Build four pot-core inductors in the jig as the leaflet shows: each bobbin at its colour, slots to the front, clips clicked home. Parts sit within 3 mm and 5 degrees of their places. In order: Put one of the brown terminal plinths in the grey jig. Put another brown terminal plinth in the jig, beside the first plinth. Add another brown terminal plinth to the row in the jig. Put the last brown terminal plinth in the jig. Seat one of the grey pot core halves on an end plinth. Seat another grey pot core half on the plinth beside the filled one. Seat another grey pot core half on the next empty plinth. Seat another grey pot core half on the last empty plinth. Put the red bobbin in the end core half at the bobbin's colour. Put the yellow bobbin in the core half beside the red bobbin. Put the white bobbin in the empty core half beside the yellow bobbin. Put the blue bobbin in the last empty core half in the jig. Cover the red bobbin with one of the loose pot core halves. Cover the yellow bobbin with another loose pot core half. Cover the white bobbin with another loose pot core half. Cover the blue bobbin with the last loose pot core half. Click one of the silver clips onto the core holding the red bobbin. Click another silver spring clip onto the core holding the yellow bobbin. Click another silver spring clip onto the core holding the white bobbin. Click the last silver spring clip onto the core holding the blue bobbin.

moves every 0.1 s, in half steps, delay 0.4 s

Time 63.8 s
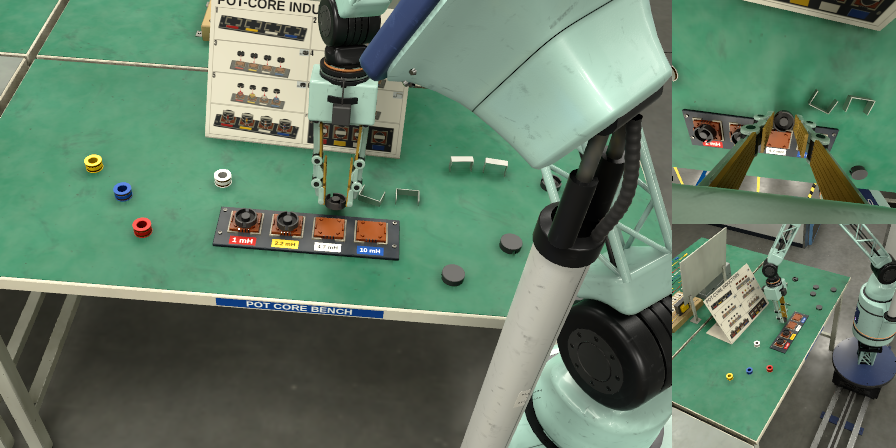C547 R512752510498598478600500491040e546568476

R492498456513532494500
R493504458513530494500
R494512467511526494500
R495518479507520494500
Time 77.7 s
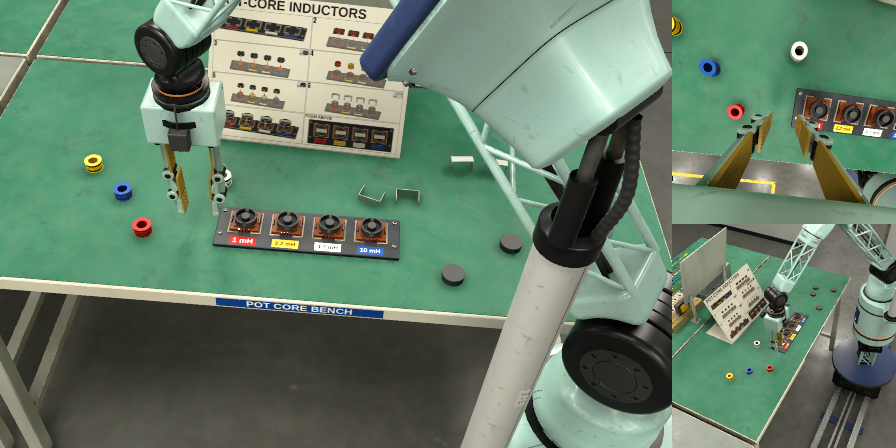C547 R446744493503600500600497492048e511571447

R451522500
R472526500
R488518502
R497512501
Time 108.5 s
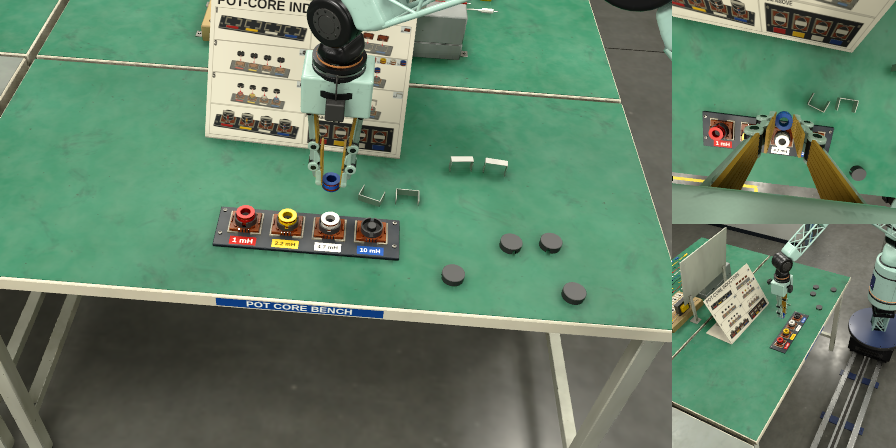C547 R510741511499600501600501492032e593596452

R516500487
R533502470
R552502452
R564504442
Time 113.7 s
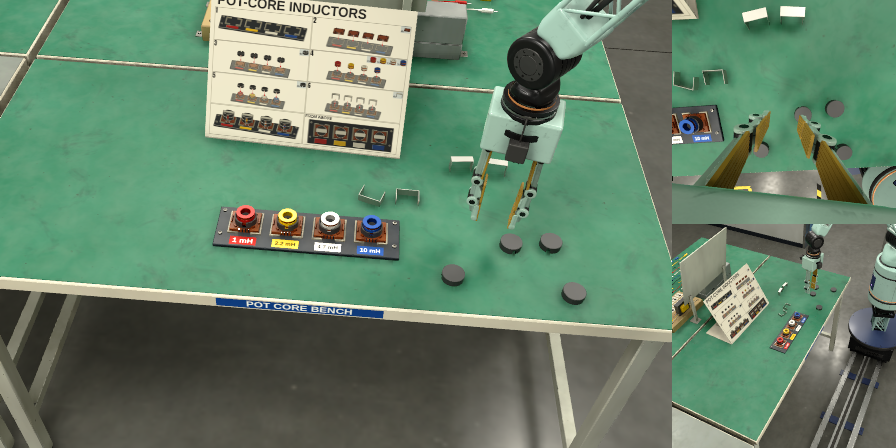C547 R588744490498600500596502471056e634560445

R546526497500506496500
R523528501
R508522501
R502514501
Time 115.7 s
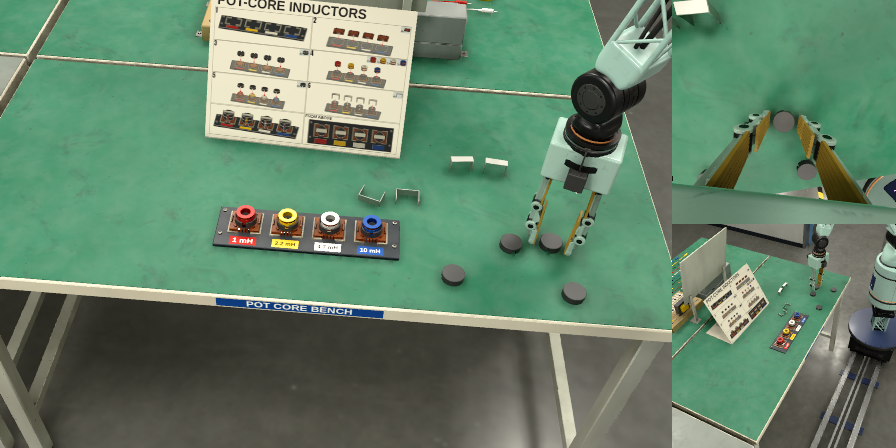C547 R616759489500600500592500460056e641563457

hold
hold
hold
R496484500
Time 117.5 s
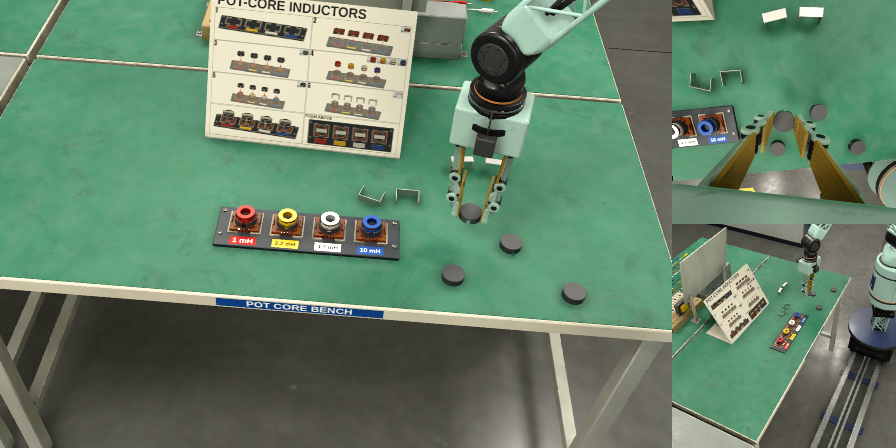C547 R571742492502600500595498470040e626564444

R395496505500492504500
R394498507500494504500
R392500507500494504500
R392500507500494504500
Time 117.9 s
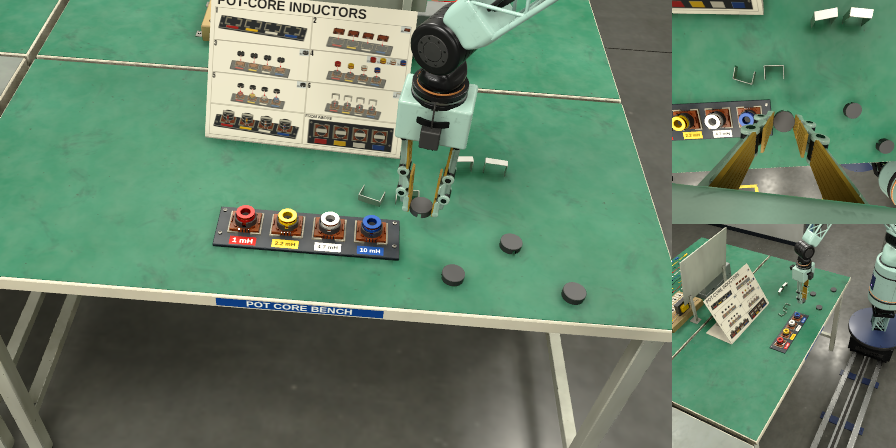C547 R548740493502600500597498475040e615571443

R394500507500492504500
R392502507502492505500
R392504507502494505500
R393506505502494505500
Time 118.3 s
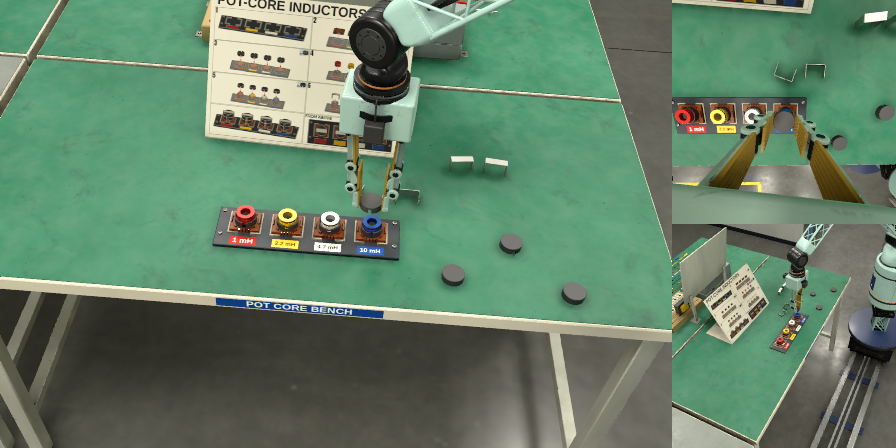C547 R525739494502600499598498480040e603581443

R392508507500494504500
R394510507500494504500
R398512507502494505500
R409514507502494505500
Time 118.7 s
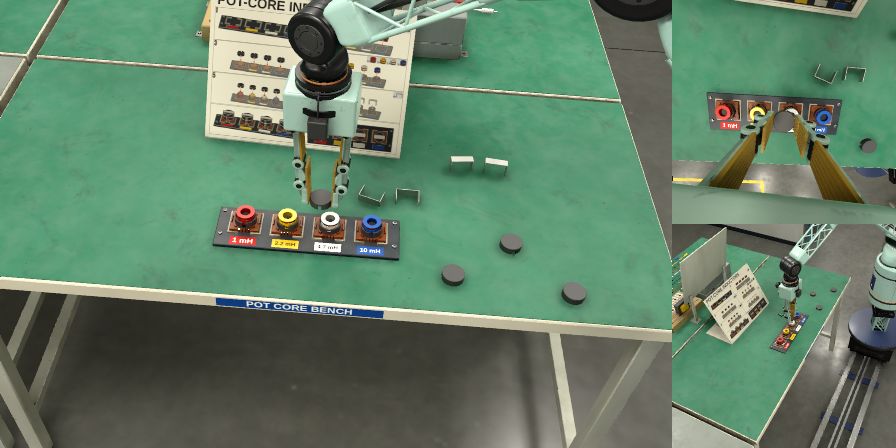C547 R502739495502600499599498485040e590594444

R425516505502494505500
R447522503
R469524503
R485520505
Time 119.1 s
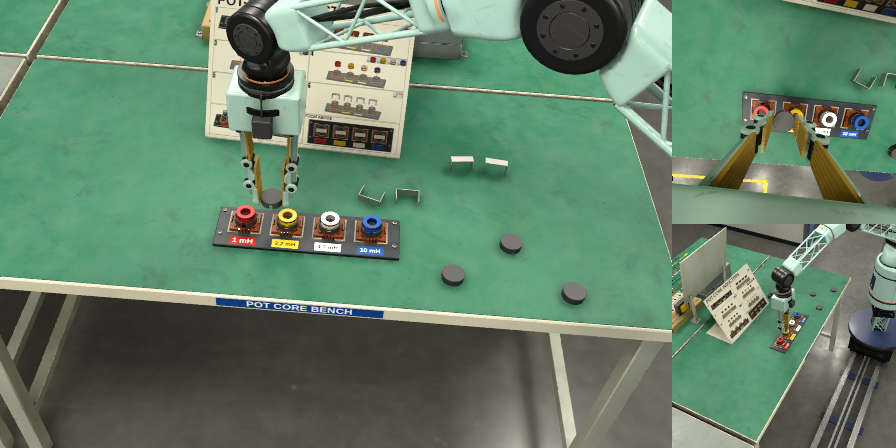C547 R480740496502600499599498490040e577612445

R497512503
hold
R502500501500498500500
hold
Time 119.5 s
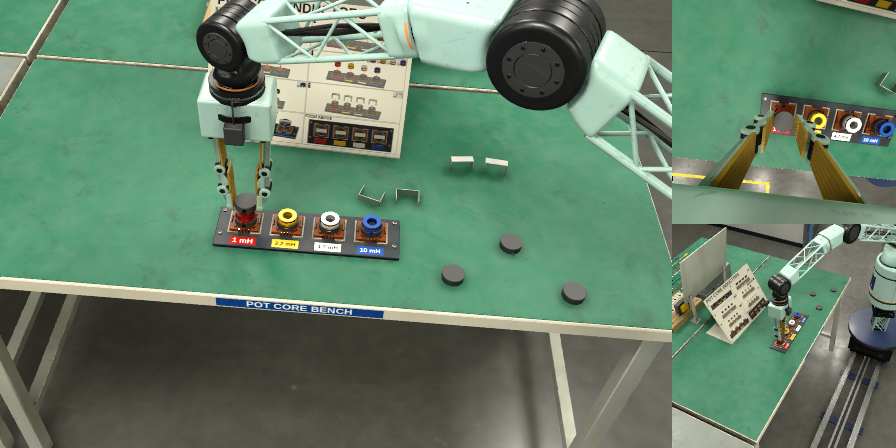C547 R470744497501600500600499492040e570626445

hold
hold
hold
hold
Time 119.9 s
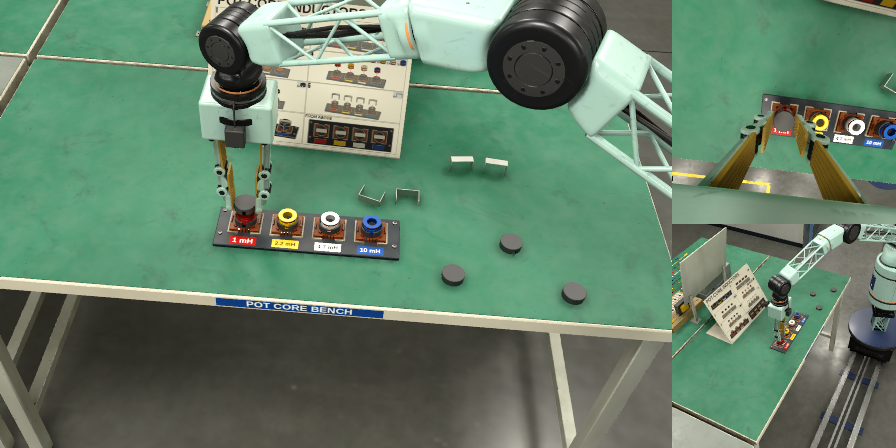C547 R470745497500600500600500493040e570626445

R500508500
R498516499
R497520501
R499516502
R500514500
R501512498
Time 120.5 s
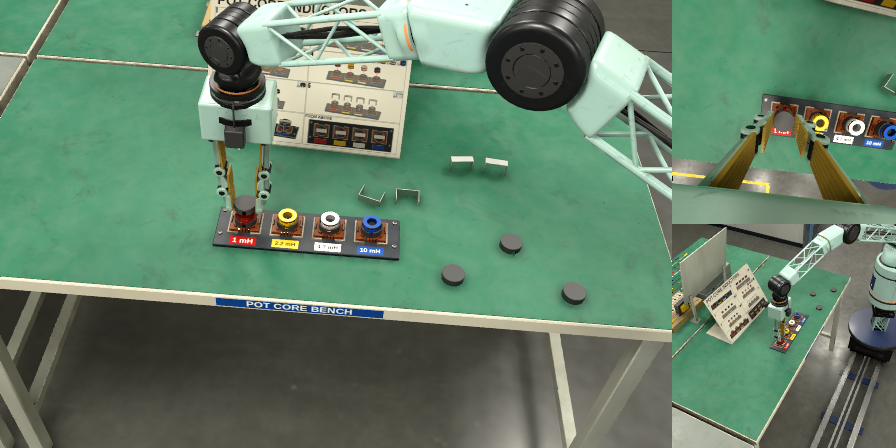C547 R470746497500600500600500493040e570627445

R500506500
R500502500
hold
hold
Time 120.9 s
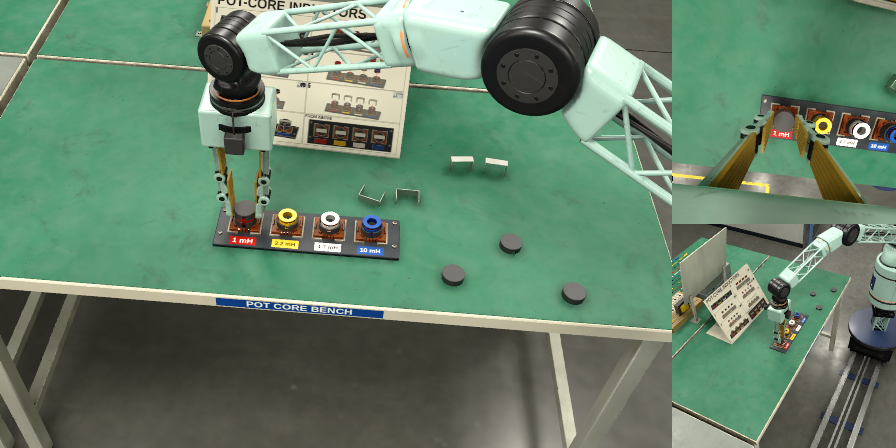C547 R469750497500600500600499493040e569629446

R500500500500500500515
hold
hold
hold
hold
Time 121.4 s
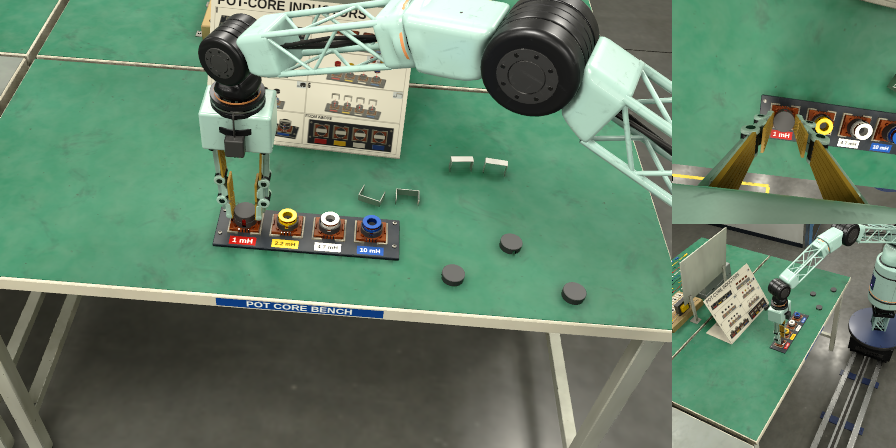C547 R469751497500600500600500493040e569629446

hold
R500486500
R507472498500498500500
R534466490500484500500
R566472481500470500500
R590478473500460500500
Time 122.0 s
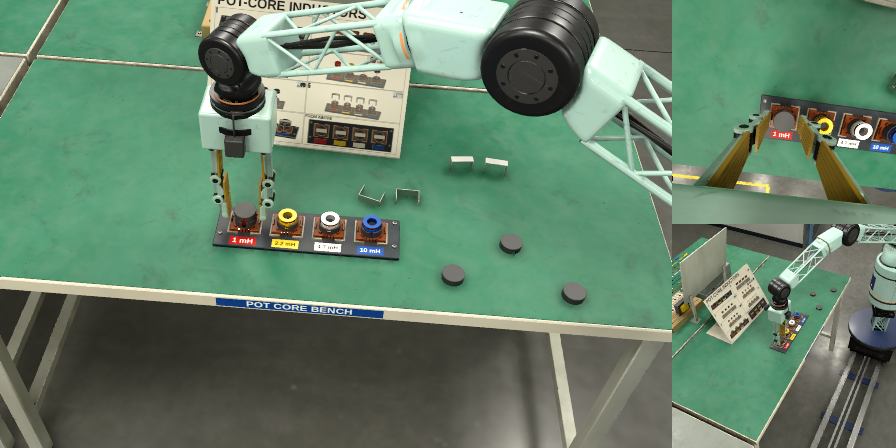C547 R469751497500600500600500493056e569629446

R601482469500454500500
R603490468499452497500
R603492468497454497500
R605496469498454495500
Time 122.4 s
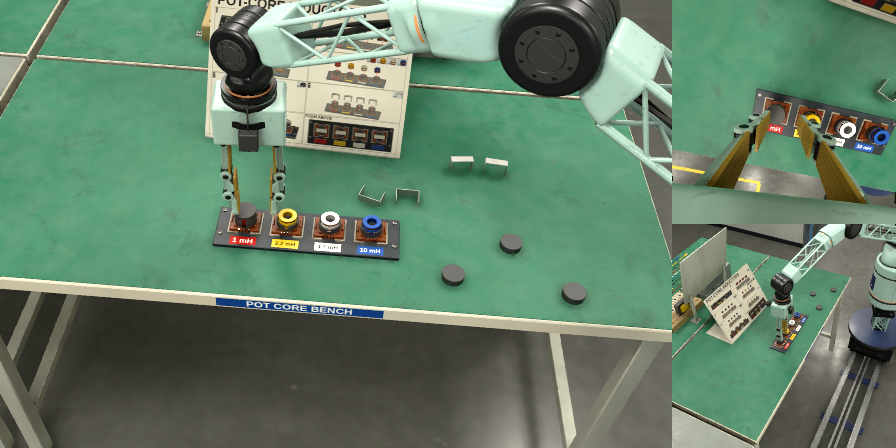C547 R476745495500600500600500504056e574617444

R608494467498452495500
R606496467498452495500
R604500470498454495500
R603502468498454495500
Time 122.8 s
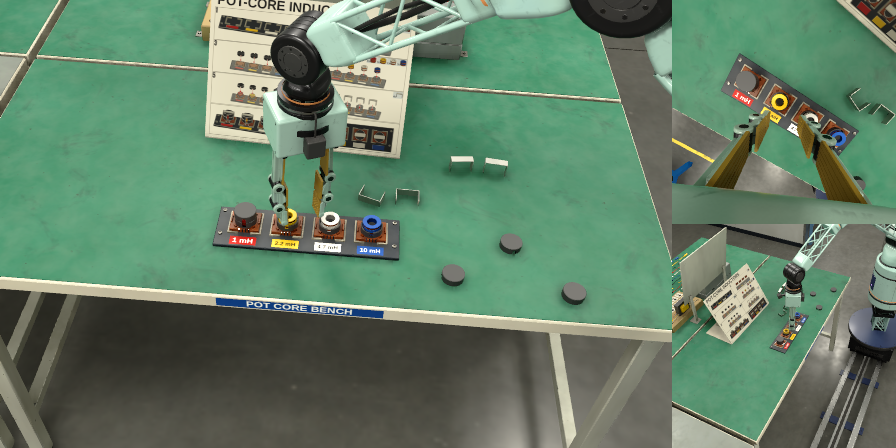C547 R498743489498600501592501538056e587595440

R603504468498454495500
R603506468500454496500
R604508470500454496500
R602510470498454495500
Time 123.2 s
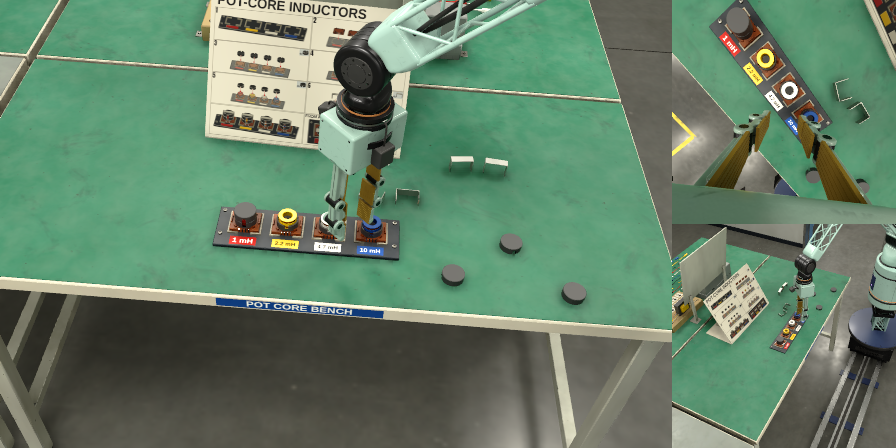C547 R519742482498600501576501565056e600580436

R598514470498454493500
R586520474498460493500
R571524479498468495500
R548528487498476495500
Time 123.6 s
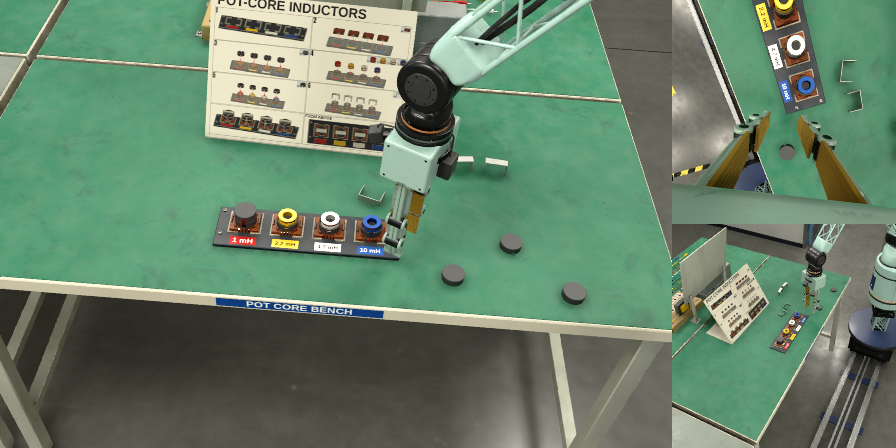C547 R541743476498600501549500587056e611569434

R524530493500484496500
R507524498499492497500
R503514499
hold
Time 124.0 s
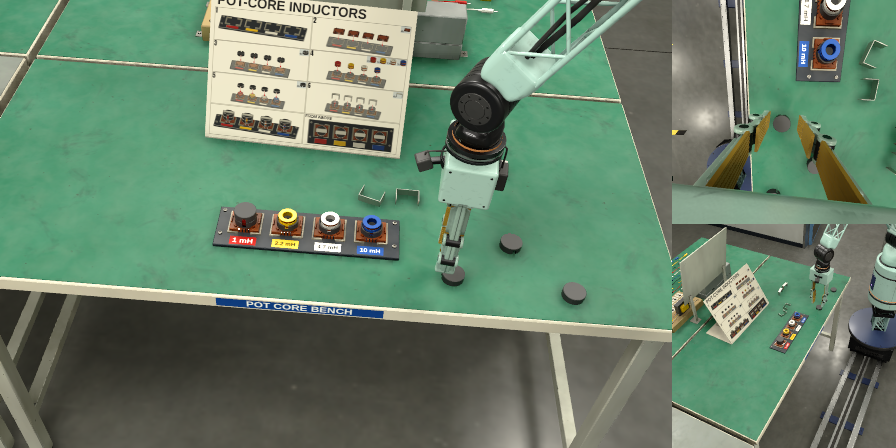C547 R563748469498600501516500599056e617564433

hold
hold
R500502500
hold
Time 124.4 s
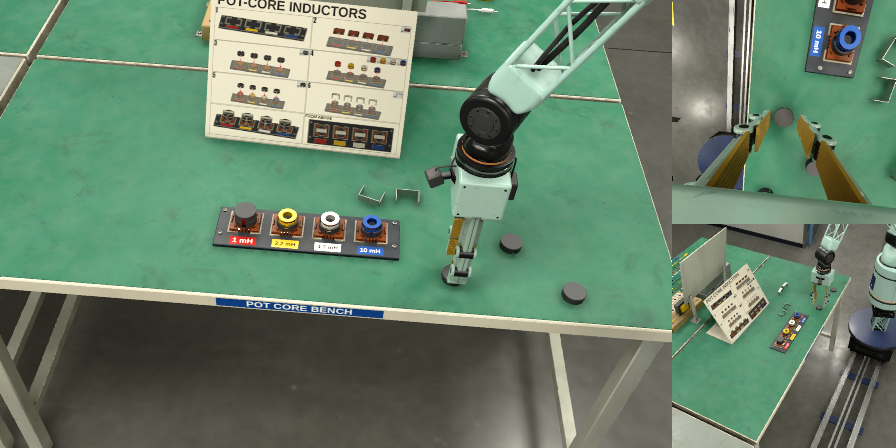C547 R566752468499600500508500600056e616566435

R500500500
hold
hold
R498516499500498500500
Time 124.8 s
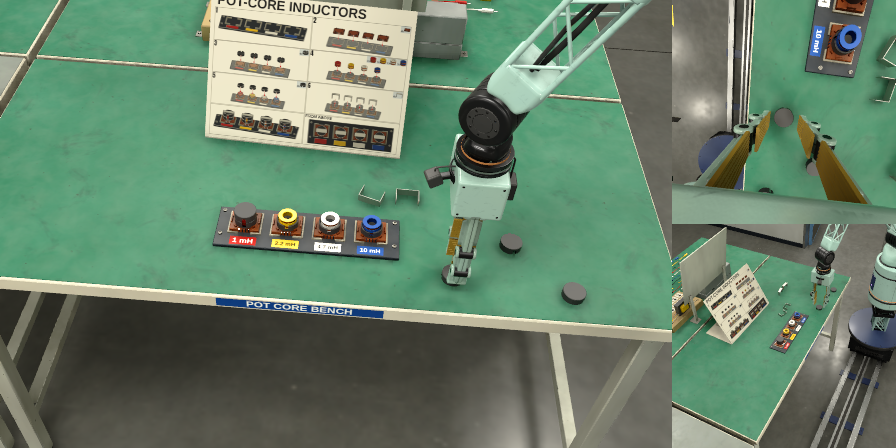C547 R566753468500600500508500600056e616566435

R498532499
R498532499500498500500
R500520500
R500508500
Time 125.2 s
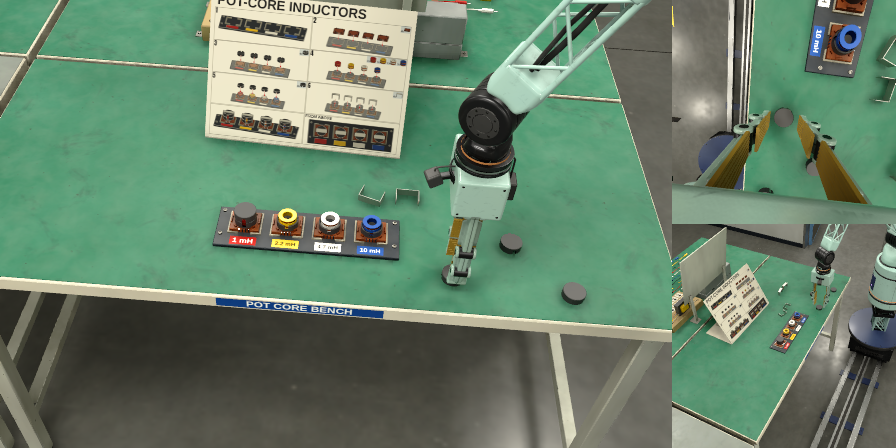C547 R566753468500600500508500600056e616566435

hold
hold
R500500500500500500471
hold
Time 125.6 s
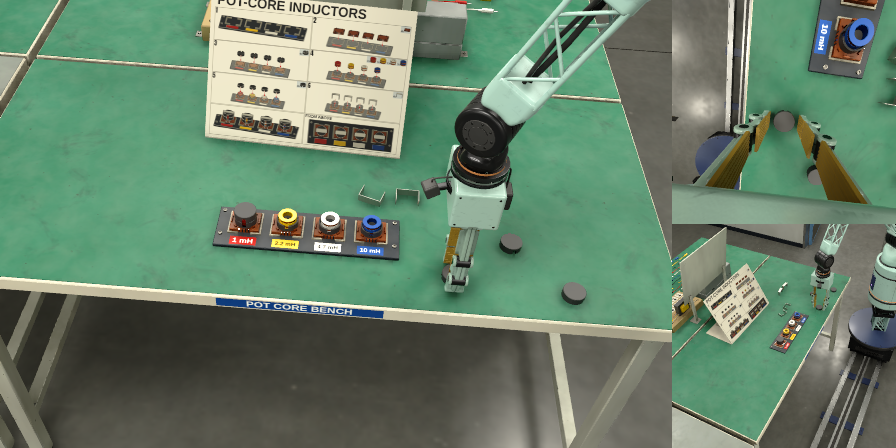C547 R566758468500600500507500600056e612570437

hold
hold
hold
hold
hold
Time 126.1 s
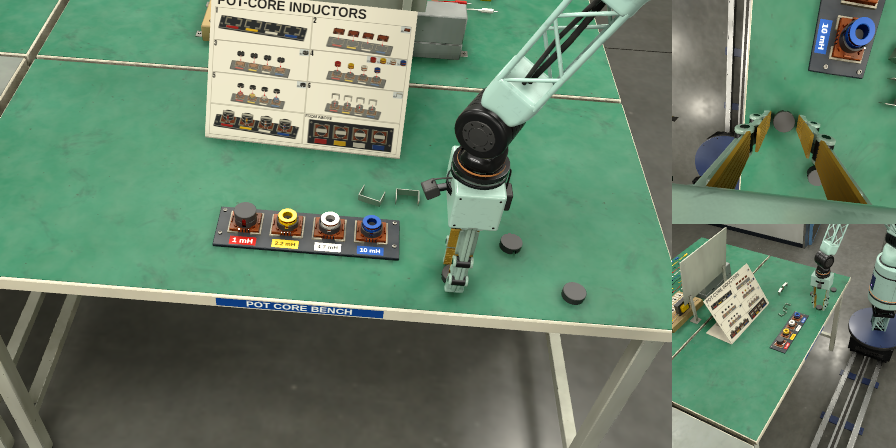C547 R566759468500600500507500600048e612570437

hold
R497484501500506500500
R492466503500514500500
R472448510500528500500
R448444518500540500500
R428448525499548497500
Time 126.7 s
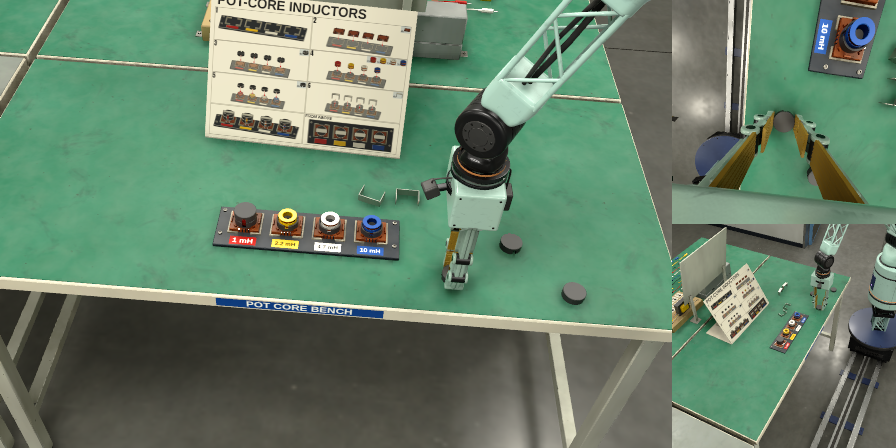C547 R566759468500600500507500600040e612570437

R414460533500550500500
R407472534500552500500
R404478535501552503500
R404484537503552503500
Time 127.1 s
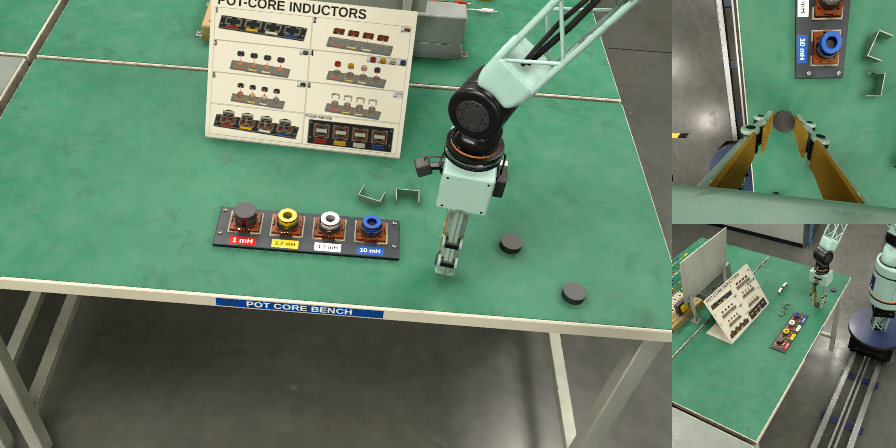C547 R560749470500600500527500596040e615566434

R402488536503552503500
R402494536501552503500
R402496536501552503500
R402500536502552505500
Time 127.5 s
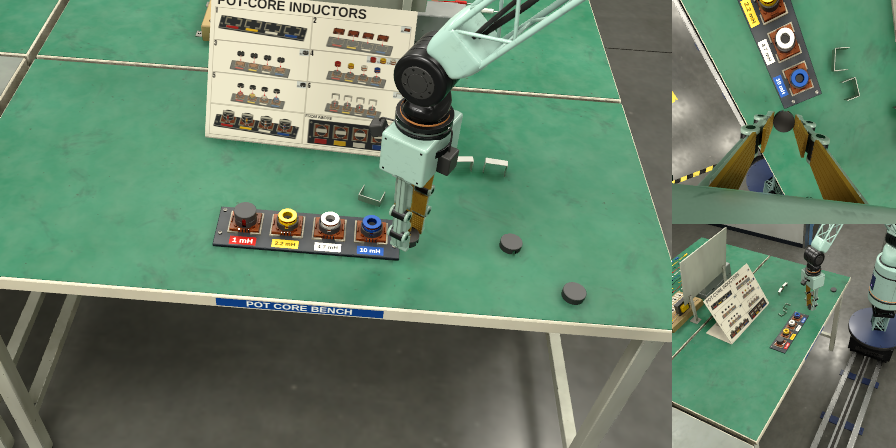C547 R541741477502600499561499579040e609571435

R402502534504552506500
R406506536502550505500
R409510533502548505500
R420516528503542503500
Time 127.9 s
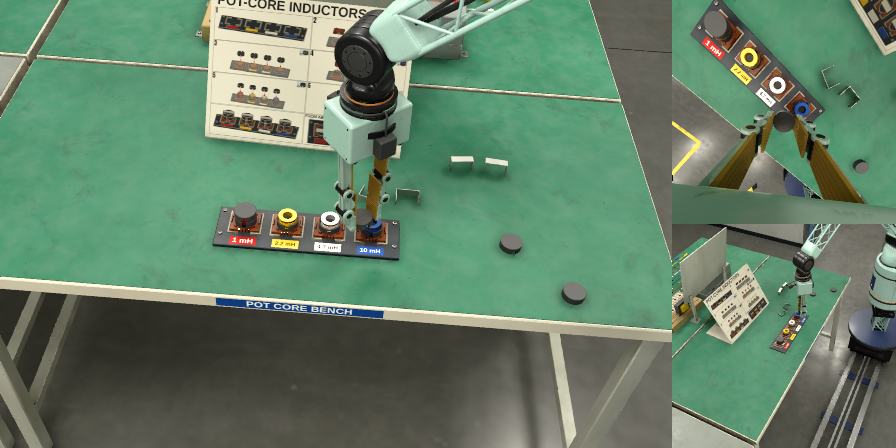C547 R520739485503600499587498549040e598582438

R435520524503534503500
R457524517502524505500
R477526510502516505500
R491518505
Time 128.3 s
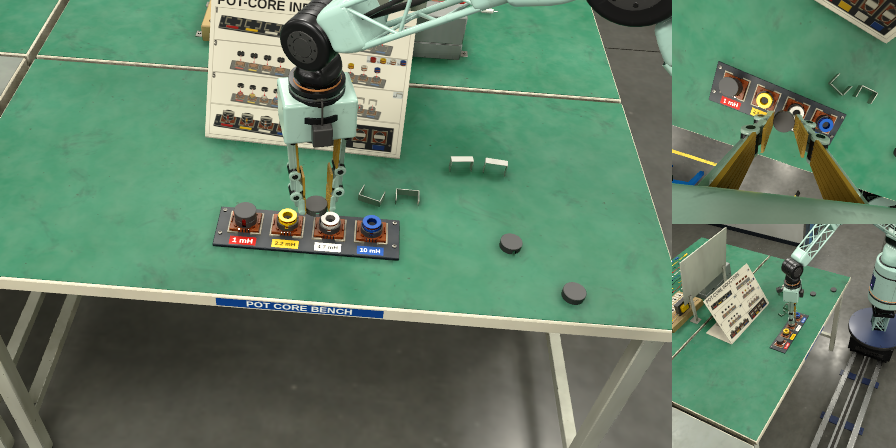C547 R500739492502600499599498513040e587596442

R497512501501502503500
R500506500
hold
hold
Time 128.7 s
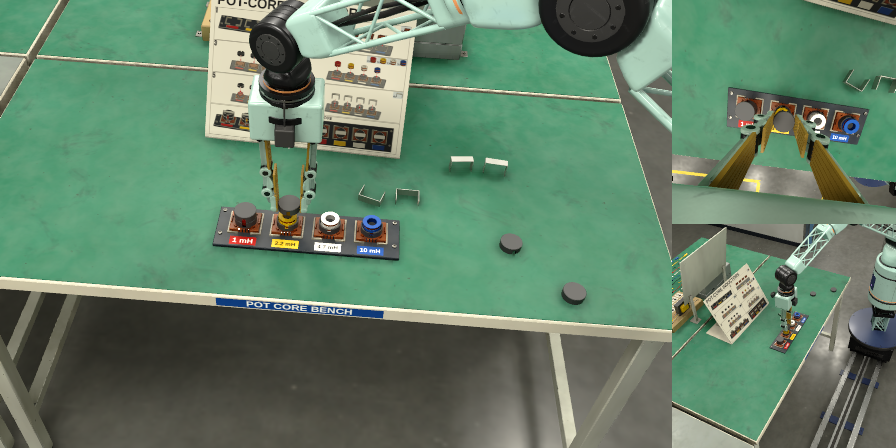C547 R490744496501600499600499493040e581606445

hold
R500508500
R500516500
R498520499
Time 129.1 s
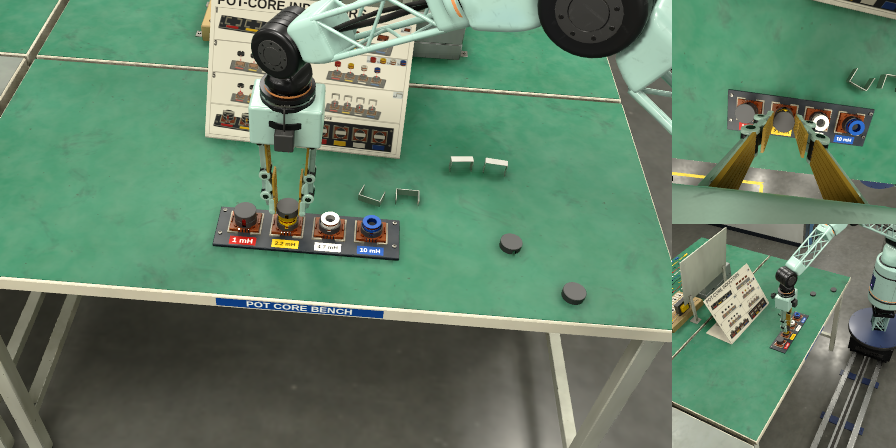C547 R490746496500600500600500492040e581607445

R498516499
R500512500
R500510500
R500506500
hold
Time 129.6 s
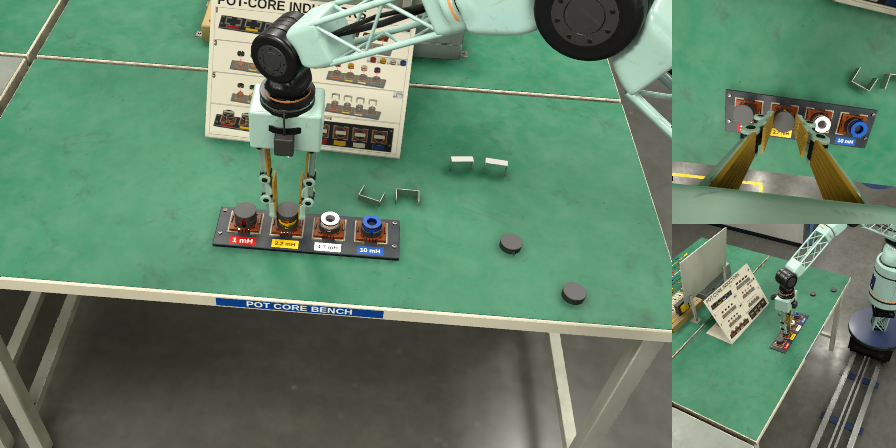C547 R490748496500600500600500492040e580608445

hold
hold
R500500500500500500515
hold
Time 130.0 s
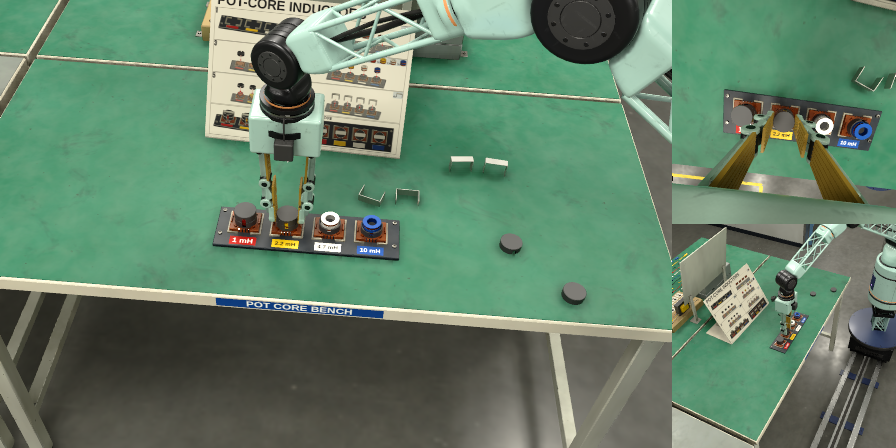C547 R489751496500600500600500492040e580609445

hold
hold
hold
hold
hold
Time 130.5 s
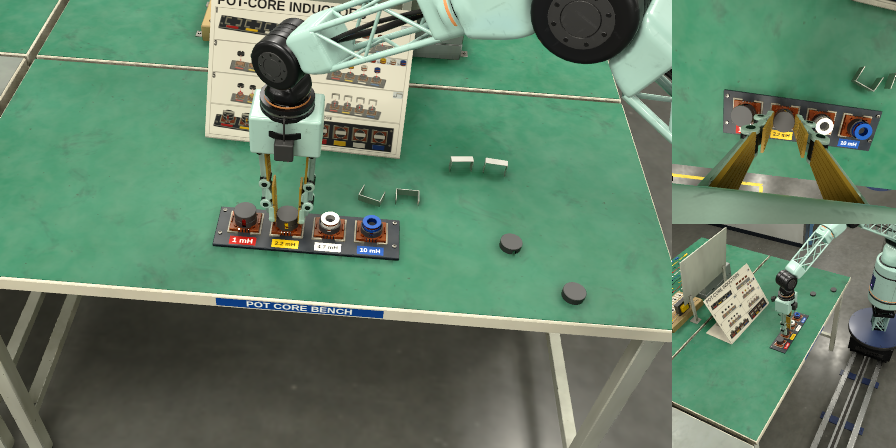C547 R489751496500600500600500492044e580609445

hold
R500486500
R507472498
R533464492500492500500
R563470482500486500500
R588478475500482500500
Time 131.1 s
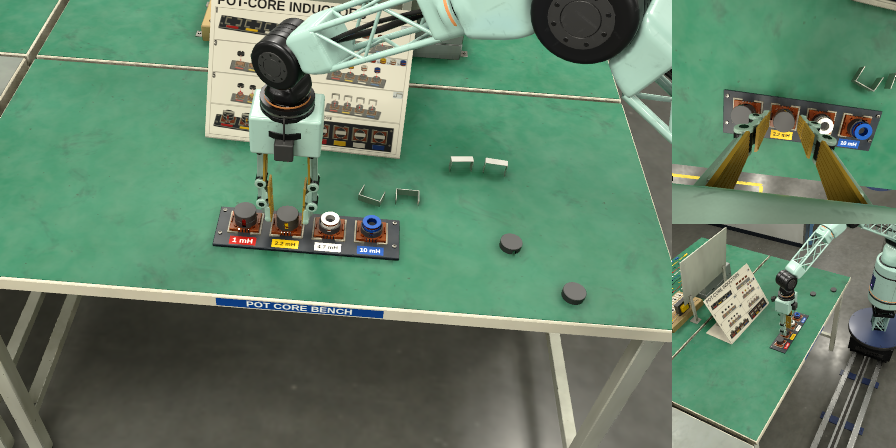C547 R489751496500600500600500492056e580609445

R600484471499478497500
R604490470499478497500
R604490470499478497500
R606492471498478495500
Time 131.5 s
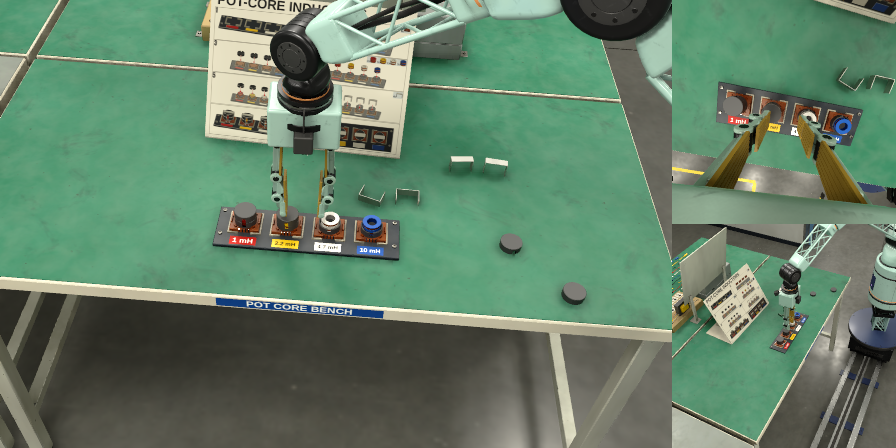C547 R499744493499600500600501499056e585600443

R604494470498478495500
R604498470498478495500
R605498469498478495500
R604498470498480495500
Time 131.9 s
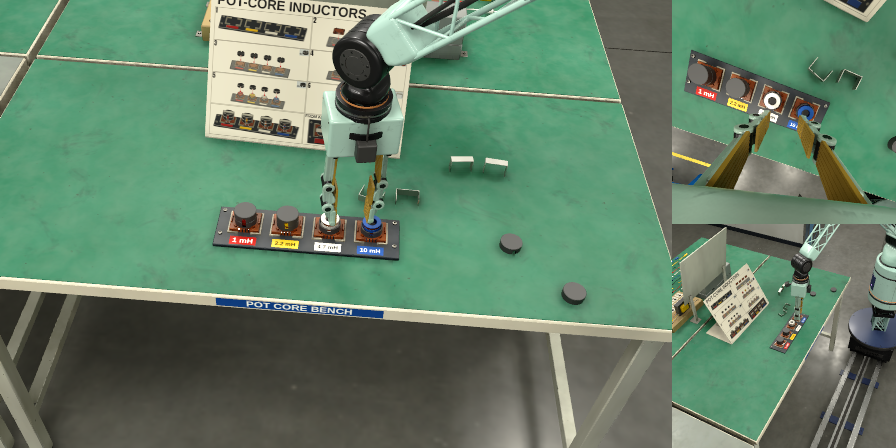C547 R521742487498600501599502516056e598583439

R604498470498478495500
R604500470498478495500
R604502470498478495500
R606502471498478495500
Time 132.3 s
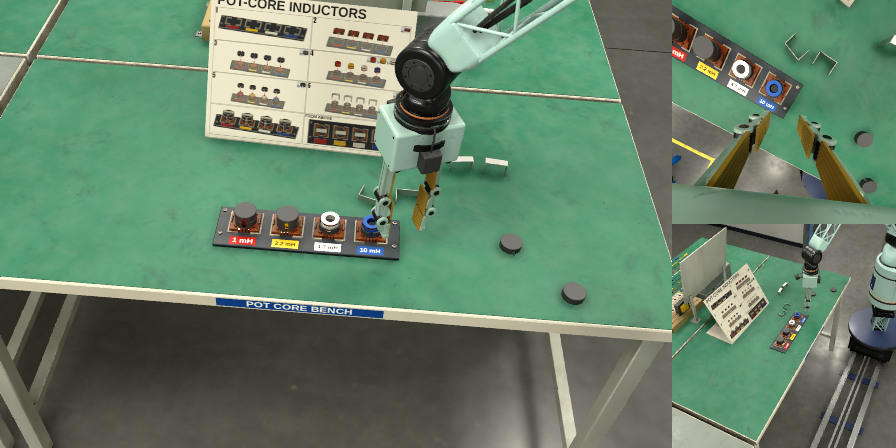C547 R541741481498600501595502531056e610571436

R604504470498478495500
R604506470498478495500
R606506471500478496500
R605506473500480496500
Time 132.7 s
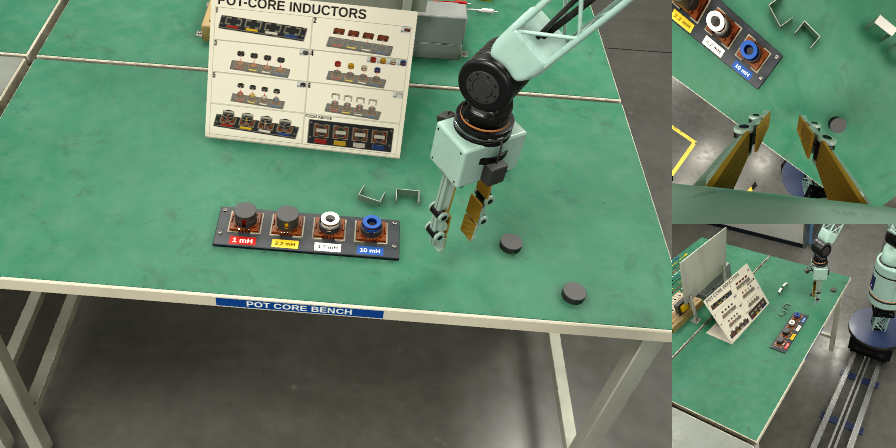C547 R567741474498600501588501548056e622561434

R604510470498480495500
R602514472498478495500
R597516472500478496500
R587520476500482496500
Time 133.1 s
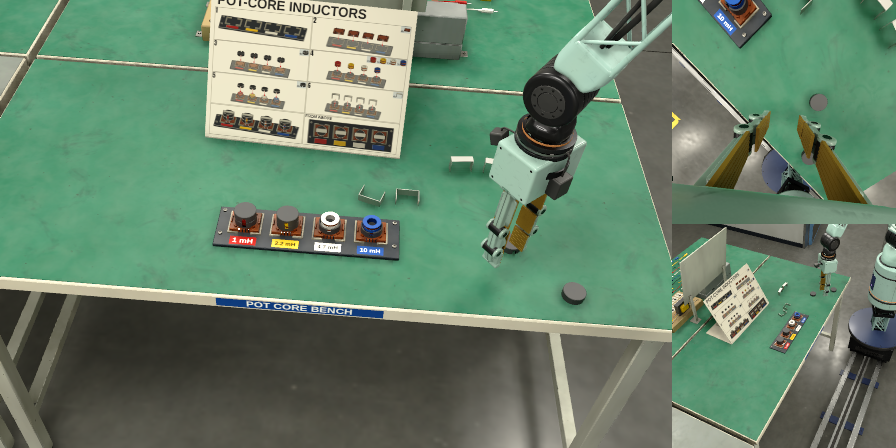C547 R589743467498600501579501562056e633554432

R571524479500484496500
R546528486498488495500
R524528493
R509522499499498497500
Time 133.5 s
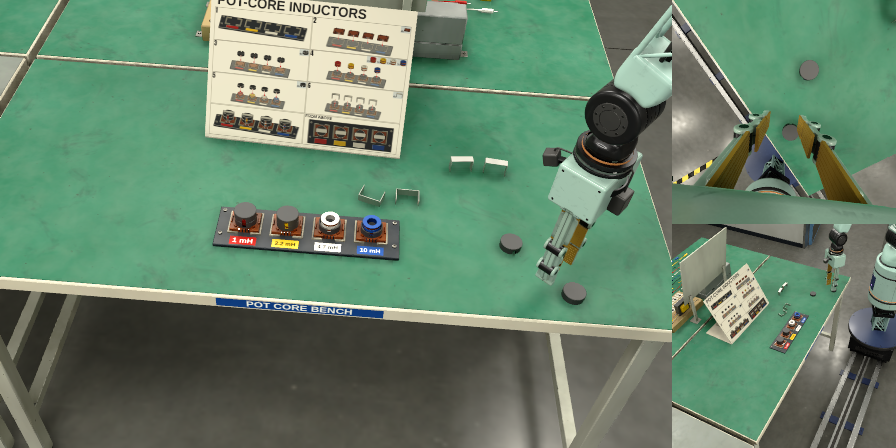C547 R611746461498600501568501573056e642550433

R503514499
hold
R500502500
hold
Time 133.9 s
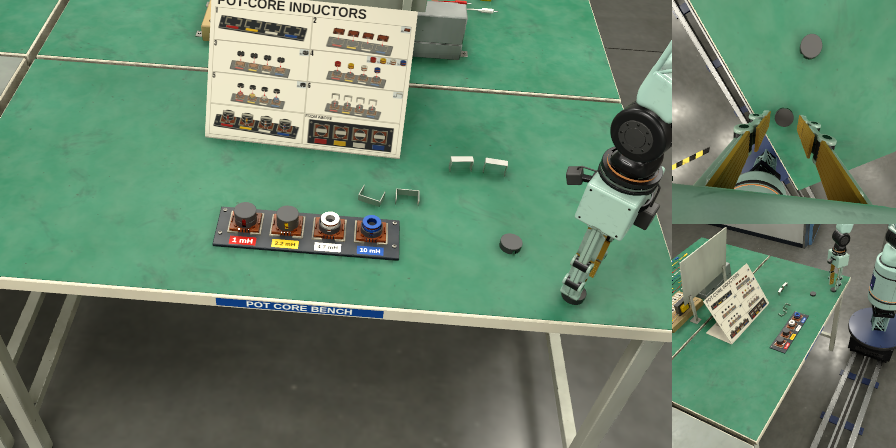C547 R620751459499600500563500578056e642552437

hold
R499518502
R499532502501498498500
R497532503
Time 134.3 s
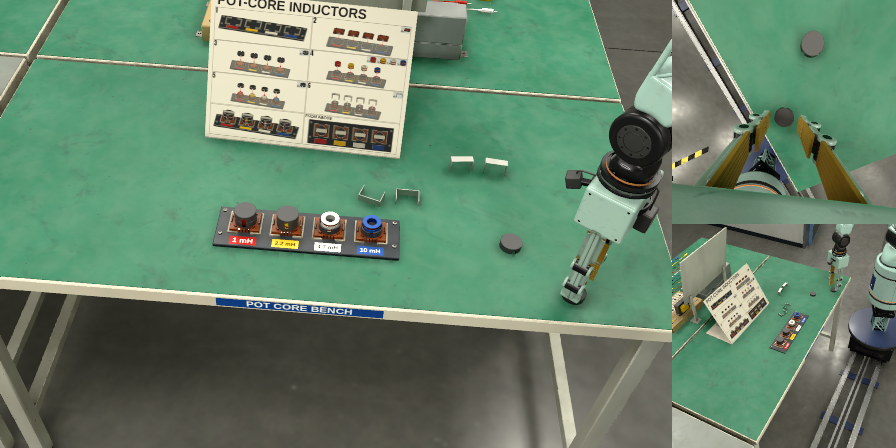C547 R620752459500600500562500578056e641553438

R498518499
R500508500
hold
hold
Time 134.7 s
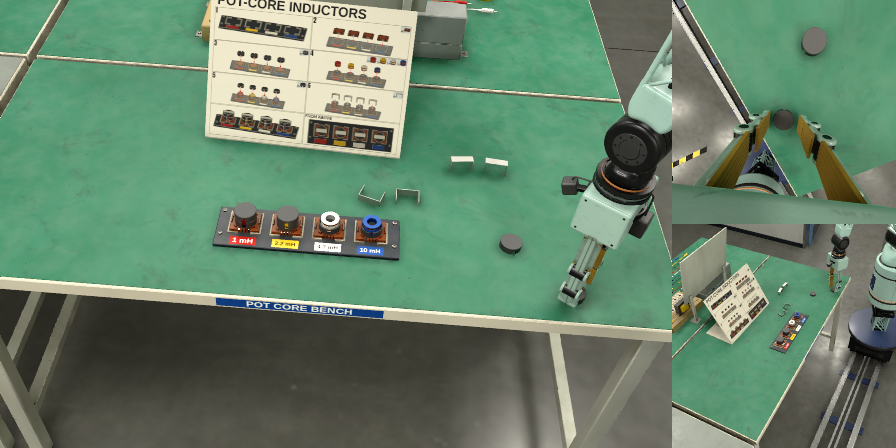C547 R620757459501600500562500579056e638556441

R500500500499500502471
hold
R500500500500500500500
R500500500
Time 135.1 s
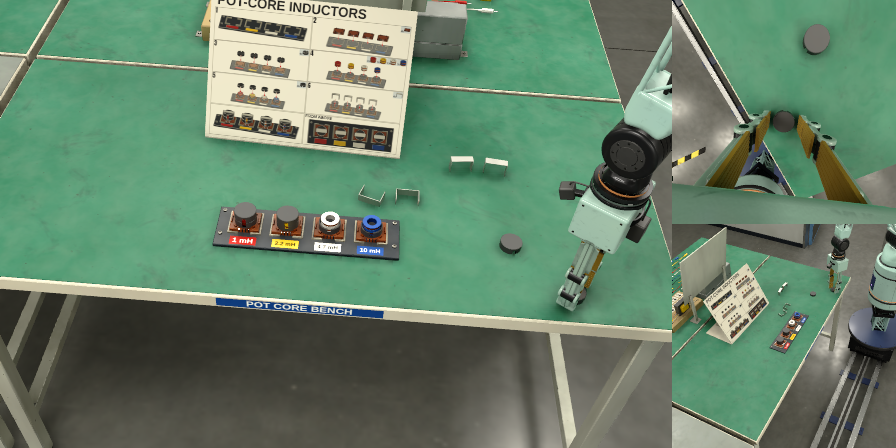C547 R620759459501600500562499579056e635558443

hold
hold
hold
hold
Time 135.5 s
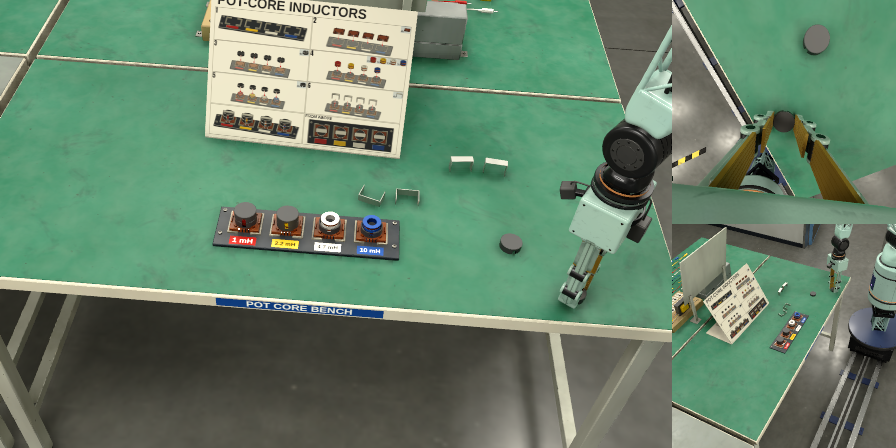C547 R620758459500600500562500579041e636558443

R497482501500502500500
R488464504500506500500
R463450511500514500500
R434448521498520499500
R412454527498524499500
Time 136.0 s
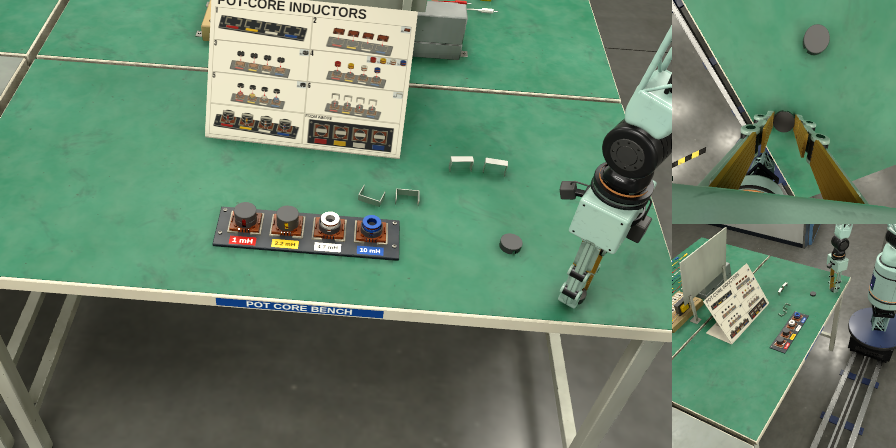C547 R620758459500600500562500579040e636558443

R401464532500526500500
R396476534501526503500
R394480533500524504500
R394484533500524504500
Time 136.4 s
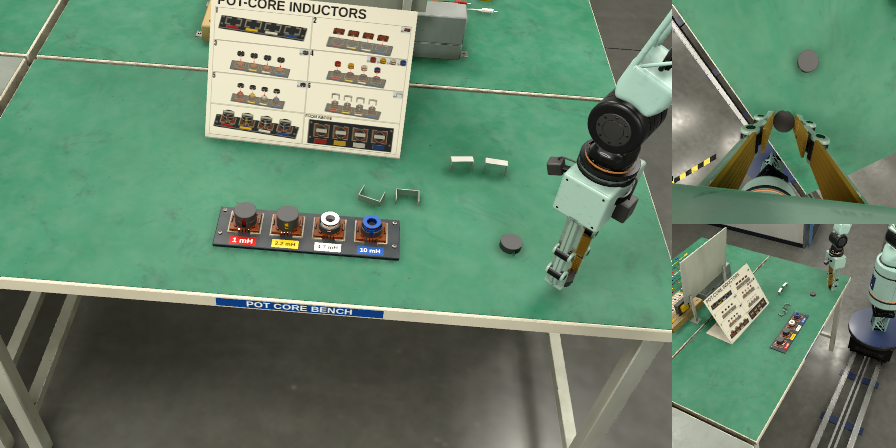C547 R610747462501600500571499571040e640553436

R394486533500526504500
R392490534500526504500
R393492535500524504500
R394494533503524503500
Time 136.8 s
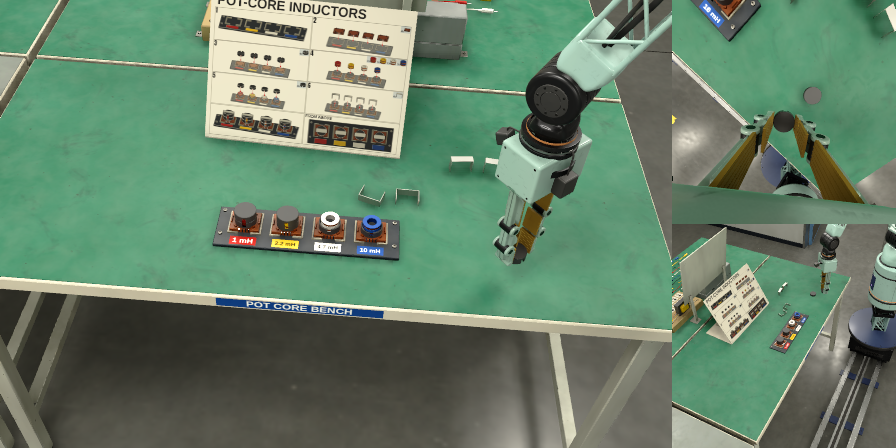C547 R588742469502600500583499556040e633554433

R394496533502526505500
R394498533502526505500
R393500535502524505500
R393502535502524505500
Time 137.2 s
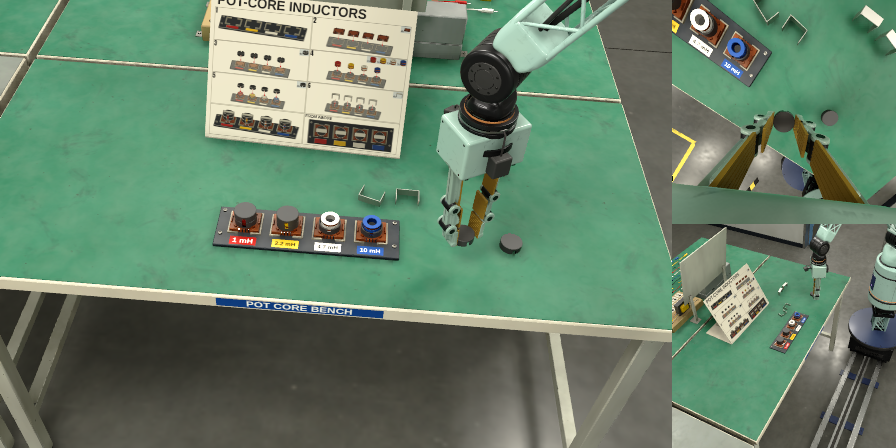C547 R565739477502600499592498539040e623561435

R393504535503526503500
R394508533502526505500
R397510532502524505500
R410514531502522505500
